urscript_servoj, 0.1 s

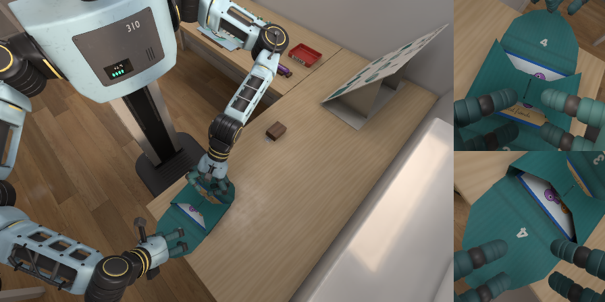R joints 63 49 -78 76 108 -74 -42, 500 -199 51, -15 51 -85, 51 77 38, 36, tips 19 -26 110, 19 26 110, -19 26 111, -19 -26 111. L joints 71 31 -92 102 -107 46 -76, 461 -48 79, 16 -57 -81, -86 -48 17, 19, tips 19 17 109, 19 -18 109, -19 -18 109, -19 18 109. Torso joints 664. Base. Camera 658 -131 694, -37 33 -87, 66 75 0
servoj([1.1076, 0.8485, -1.3560, 1.3297, 1.8823, -1.2894, -0.7348]) # right
rq_move(174) # right
set_thumb([0.019, -0.026, 0.110]) # right
set_index([0.019, 0.026, 0.110]) # right
set_middle([-0.019, 0.026, 0.111]) # right
set_ring([-0.019, -0.026, 0.111]) # right
servoj([1.2335, 0.5437, -1.5996, 1.7739, -1.8699, 0.8039, -1.3312]) # left
rq_move(212) # left
set_thumb([0.019, 0.017, 0.109]) # left
set_index([0.019, -0.018, 0.109]) # left
set_middle([-0.019, -0.018, 0.109]) # left
set_ring([-0.019, 0.018, 0.109]) # left
set_torso([0.664])
set_base([0.000, 0.000, 0.0000])

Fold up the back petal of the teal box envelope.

servoj([1.1088, 0.8878, -1.3513, 1.3513, 1.7355, -1.2676, -1.2139]) # right
set_index([0.019, 0.026, 0.111]) # right
set_ring([-0.019, -0.026, 0.110]) # right
servoj([1.1756, 0.5072, -1.6205, 1.6534, -1.7209, 0.6561, -1.8935]) # left
rq_move(211) # left
set_ring([-0.019, 0.017, 0.109]) # left
set_base([0.000, 0.000, -0.0005])
